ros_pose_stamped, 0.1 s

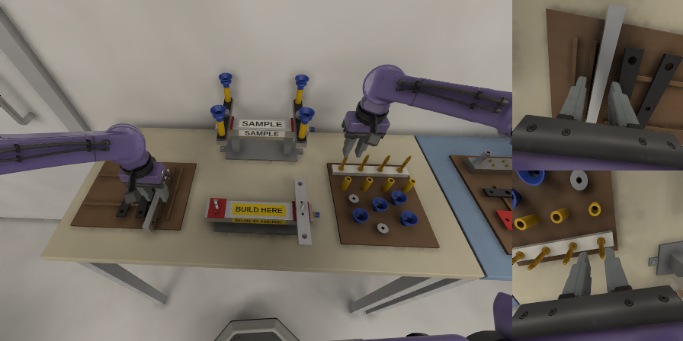R 564 -299 960, 1 0 -100, 9 100 0, 24. L 491 253 890, 0 0 -100, 12 99 0, 34. Base. Camera 125 -4 1463, 61 -3 -79, -5 -100 0
right_pose: {position: {x: 0.5641, y: -0.2986, z: 0.9603}, orientation: {x: 0.045, y: 0.999, z: 0.000, w: 0.003}}
right_gripper: {position: 0.0240}
left_pose: {position: {x: 0.4913, y: 0.2526, z: 0.8898}, orientation: {x: -0.058, y: -0.998, z: 0.001, w: 0.000}}
left_gripper: {position: 0.0340}
base: {forward: 0.0000, left: 0.0000, turn_left: 0.000}

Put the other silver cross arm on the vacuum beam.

right_pose: {position: {x: 0.5642, y: -0.2985, z: 0.9602}, orientation: {x: 0.044, y: 0.999, z: 0.000, w: 0.003}}
left_pose: {position: {x: 0.4915, y: 0.2526, z: 0.8887}, orientation: {x: -0.063, y: -0.998, z: 0.001, w: 0.000}}
left_gripper: {position: 0.0000}
